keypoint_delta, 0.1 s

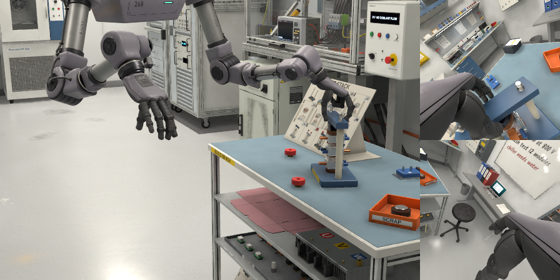R -139 344 1436, 0 100 0, 71 0 -71, 96, tips 15 -12 123, 26 105 124, 5 106 125, -16 106 122, -40 102 103. L 415 444 1989, 0 100 -2, -100 0 -1, 52, tips 15 -13 124, 23 -80 125, 5 -80 126, -11 -40 65, -27 -38 59. Base. Camera 657, 0 25 97, 100 1 0

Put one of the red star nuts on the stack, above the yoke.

R500500500 L499483501495500499504500499t500502500i500498500m500498500r500499501l500500500 B500500500
